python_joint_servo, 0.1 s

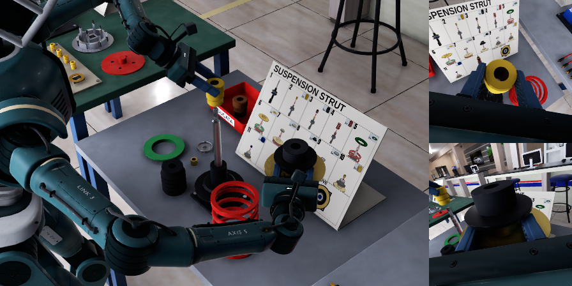R joints 70 62 -86 68 7 57 -109, 590 -300 1084, 47 88 0, 88 -47 0, 54. L joints 98 27 -92 118 48 -75 -100, 502 1 1118, 73 -24 -64, -31 -95 0, 46. Torso joints 446. Base. Camera 147 -1304 2022, 20 75 -63, 96 -29 -4
right.servo_j([1.230, 1.086, -1.505, 1.190, 0.128, 1.001, -1.909])
right.gripper.move(0.054)
left.servo_j([1.712, 0.470, -1.609, 2.056, 0.839, -1.313, -1.744])
left.gripper.move(0.046)
torso.move(0.446)
base.move(0.000, 0.000, 0.000)

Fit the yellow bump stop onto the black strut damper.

right.servo_j([1.229, 1.089, -1.503, 1.195, 0.132, 1.000, -1.912])
right.gripper.move(0.042)
left.servo_j([1.713, 0.473, -1.609, 2.057, 0.842, -1.311, -1.749])
left.gripper.move(0.037)
